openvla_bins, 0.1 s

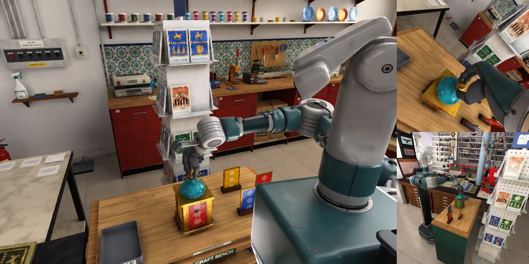R -22 147 812, 2 92 40, -47 -35 81, 20, tips 16 28 124, 24 64 125, 6 62 125, -10 41 57, -22 42 51. Base. Camera 1482, -2 -92 -40

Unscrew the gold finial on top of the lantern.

128 128 128 128 93 113 14 128 128 128 128 128 128 127 127 128 128 129 127 128 128 128 128 128 128
